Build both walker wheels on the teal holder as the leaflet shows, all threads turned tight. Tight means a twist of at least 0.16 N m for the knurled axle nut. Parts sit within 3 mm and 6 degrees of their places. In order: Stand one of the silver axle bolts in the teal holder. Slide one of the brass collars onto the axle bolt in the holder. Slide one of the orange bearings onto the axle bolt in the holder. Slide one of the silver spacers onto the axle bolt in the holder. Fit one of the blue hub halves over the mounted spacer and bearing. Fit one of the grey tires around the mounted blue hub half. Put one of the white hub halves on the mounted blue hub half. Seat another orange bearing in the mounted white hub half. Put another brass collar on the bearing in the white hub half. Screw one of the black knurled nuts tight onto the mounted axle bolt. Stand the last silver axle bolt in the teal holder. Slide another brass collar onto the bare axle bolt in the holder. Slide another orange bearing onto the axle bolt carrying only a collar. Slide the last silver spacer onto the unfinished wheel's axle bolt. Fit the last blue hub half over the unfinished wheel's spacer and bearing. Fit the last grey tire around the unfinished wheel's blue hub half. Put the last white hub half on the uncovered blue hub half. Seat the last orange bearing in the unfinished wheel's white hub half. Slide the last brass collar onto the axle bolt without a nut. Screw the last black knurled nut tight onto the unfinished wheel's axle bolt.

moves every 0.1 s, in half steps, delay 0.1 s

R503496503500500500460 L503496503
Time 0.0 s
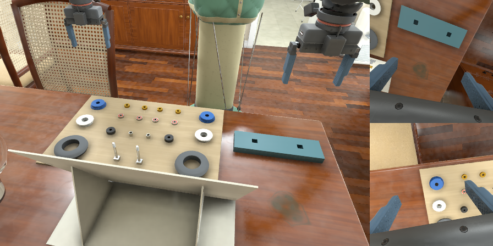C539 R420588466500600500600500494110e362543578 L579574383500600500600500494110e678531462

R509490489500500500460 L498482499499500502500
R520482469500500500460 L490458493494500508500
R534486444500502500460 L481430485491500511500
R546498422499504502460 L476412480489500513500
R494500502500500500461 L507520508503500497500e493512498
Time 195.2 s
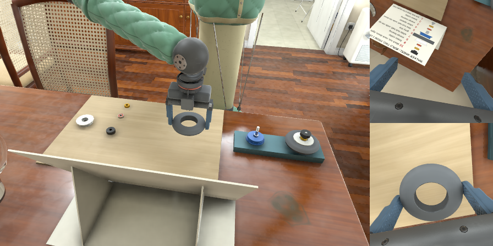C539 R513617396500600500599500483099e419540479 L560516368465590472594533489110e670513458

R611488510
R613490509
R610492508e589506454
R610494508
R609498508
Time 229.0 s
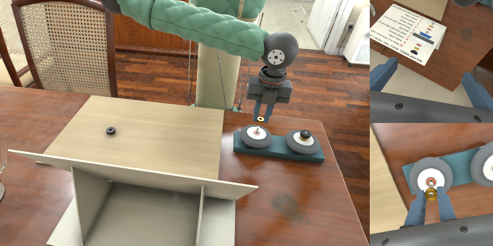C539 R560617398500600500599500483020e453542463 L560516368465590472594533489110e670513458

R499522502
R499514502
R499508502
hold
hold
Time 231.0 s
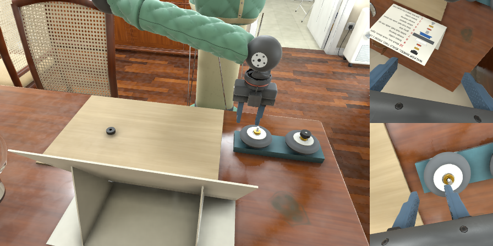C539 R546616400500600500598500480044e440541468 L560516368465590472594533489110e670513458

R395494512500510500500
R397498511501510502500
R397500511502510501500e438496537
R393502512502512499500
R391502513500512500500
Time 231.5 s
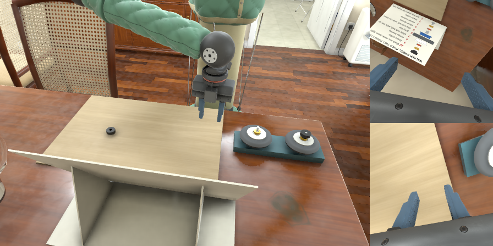C539 R517616402500600500596500470044e418539480 L560517368465590472594533489110e670513458

R396508513500510500500
R395508512500510500500
R395508512500510500500
R397508511500510500500
R397512511501510502500
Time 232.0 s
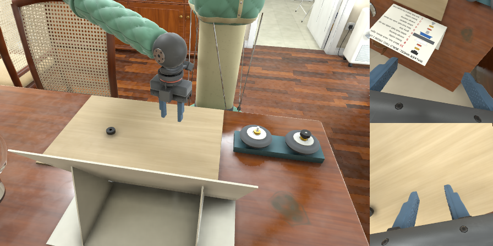C539 R488619405501600500592499461044e400539495 L560516368465590472594533489110e670513458

R399514510501510502500e465502537
R399514512500510500500
R398516513500510500500
R398520513500510500500
R399524510501512502500
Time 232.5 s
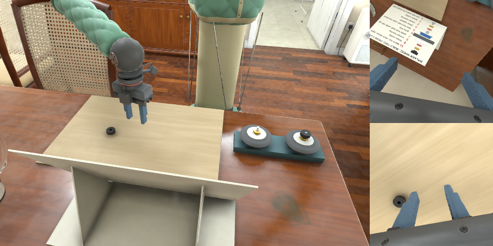C539 R460625408501600500588500453044e388540509 L560516368465590472594533489110e670513458

R407526510501510502500
R426528509500508500500
R444526508498506501500e495510510
R474514503
hold
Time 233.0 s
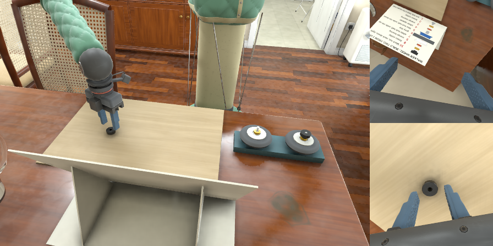C539 R442632410500600500585500447044e382541517 L560516368466590472594533489110e671513458

hold
hold
hold
hold
hold
R505494503
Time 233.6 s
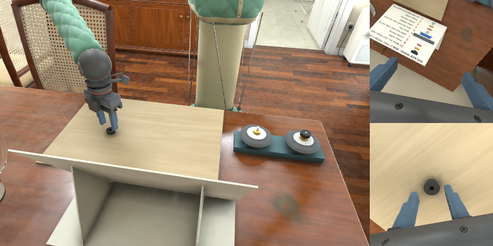C539 R441632410500600500585500447044e382541517 L560516368465590472594533489110e670513458

hold
hold
hold
hold
R501508502
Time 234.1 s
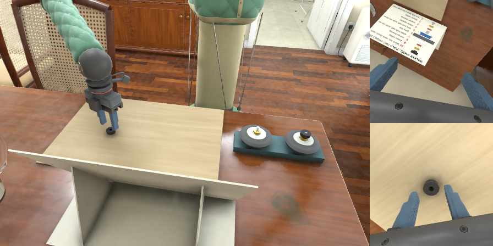C539 R442632410500600500585500447044e382541517 L560516368465590472594533489110e670513458

R501520502
R502526501
R502522501
R502516501
R502508501
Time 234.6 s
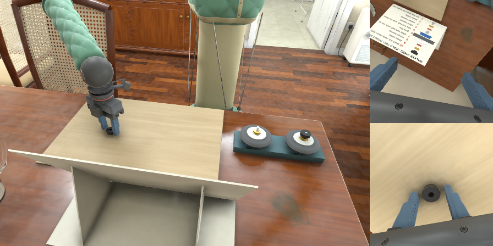C539 R442639409500600500585500447044e383543516 L560516368465590472594533489110e670513458

hold
hold
R502496501500500500476
hold
hold
hold
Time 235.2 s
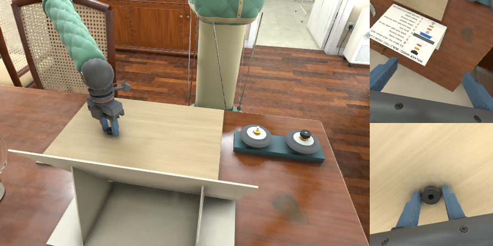C539 R442639409500600500585500447027e384544516 L560516368465590472594533489110e670513458

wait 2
R503492503
R513476502500498500500
R529458498500496500500
R555448497500494500500
R580450496500492500500
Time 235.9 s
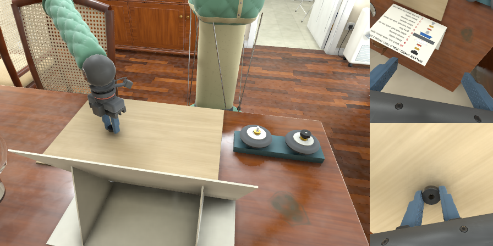C539 R448632409500600500586500449027e384542514 L560516368466590472594533489110e671513458

R596454493501490502500e543492440
R598460493501490502500
R602464492500490500500
R602468491499492498500
R602470491500492500500
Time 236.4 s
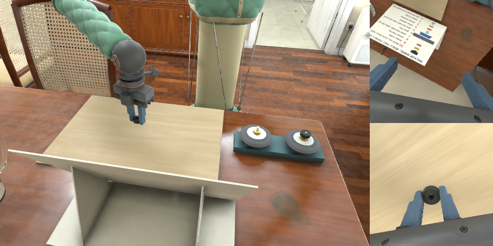C539 R475622406500600500590500457027e394540501 L560517368465590472594533489110e670513458

R600472494500490500500
R604472493500490500500e565500436
R604474493500490500500e567498437
R604476493500490500500e572504438
R604478493500490500500e574504439
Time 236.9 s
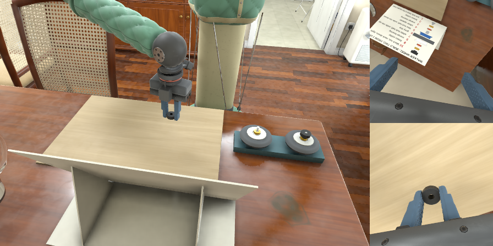C539 R502616404500600500594500466027e409538487 L560516368465590472594533489110e670513458

R600478492500492500500
R602478491499492498500
R602480493499490498500
R604482493498490501500
R604482491498490501500
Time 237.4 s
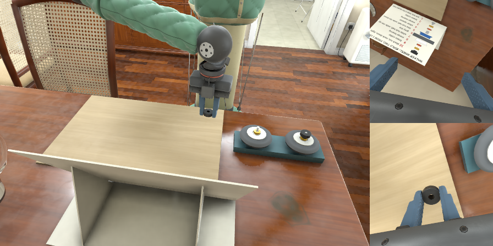C539 R527612401500600500596500473027e427538473 L560516368465590472594533489110e670513458

R604484493500490500500
R602488493500490500500
R596490493500492500500
R581494493499494498500
R562498497498494499500
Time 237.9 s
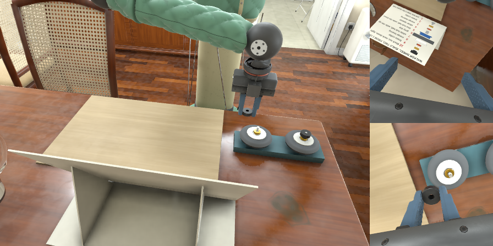C539 R557609398500600501598500482027e449538463 L560517368465590472594533489110e670513458

R529498500
R507496502
hold
hold
hold
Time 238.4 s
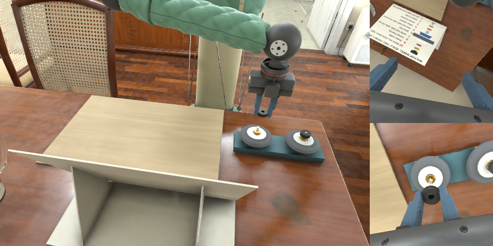C539 R561609398500600499599500483027e452538462 L560516368465590472594533489110e670513458

hold
hold
R496498501
hold
hold
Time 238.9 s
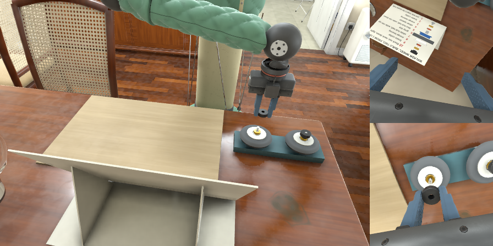C539 R560610398500600500599500483027e452538462 L561516368465590472594533489110e670513458

hold
hold
R499516504
R497534505
R497544503
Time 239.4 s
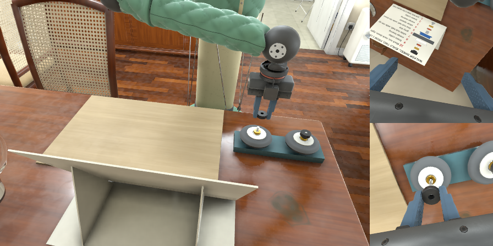C539 R560614398500600499599500483027e452541462 L560516368465590472594533489110e670513458

R499540502
R499530504
R499518502500500500500
R499508502
hold
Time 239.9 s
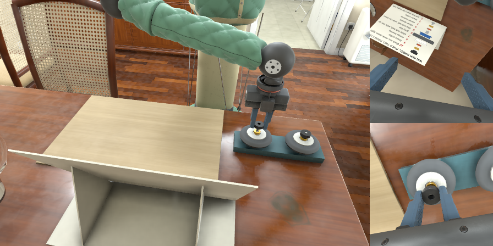C539 R560622398500600500599500483027e453545463 L560516368465590472594533489110e670513458

hold
R499504502
R498510501500504500500
R498506501500524500500
R499500502500550500500
R499498502500576500500e512512499
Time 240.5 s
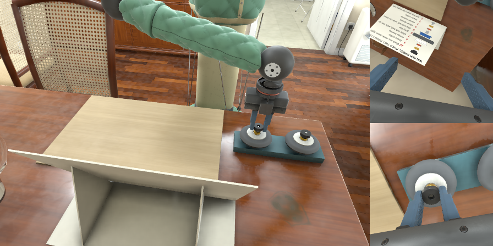C539 R560623398500600500594500465027e453546463 L560516368465590472594533489110e670513458

R499498502500598500500
R499498502500610500500
R499498502498612501500
R499498502498610501500
R498498501498612499500
